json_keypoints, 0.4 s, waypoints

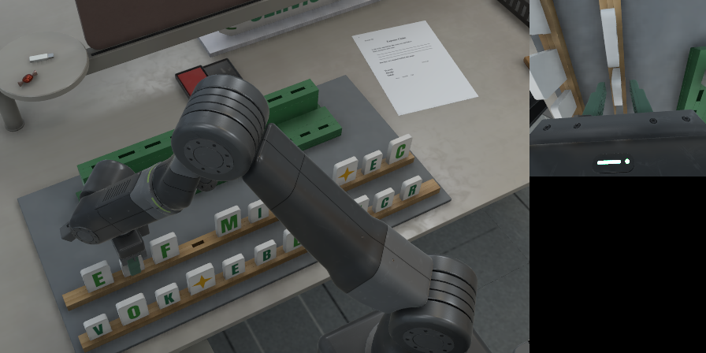R 475 359 68, 0 0 -100, 100 2 0, 36. Base. Camera -278 451 1223, 56 -28 -78, -45 -89 0
{"arm": {"points": [474.9, 359.6, 188.4, 447.0, 359.0, 68.4, 503.0, 360.0, 68.4]}, "base": [0.0, 0.0, 0.000]}

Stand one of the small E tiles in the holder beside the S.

{"arm": {"points": [474.4, 359.7, 179.5, 446.3, 359.0, 59.5, 502.3, 359.9, 59.4]}, "base": [0.0, 0.1, 0.000]}
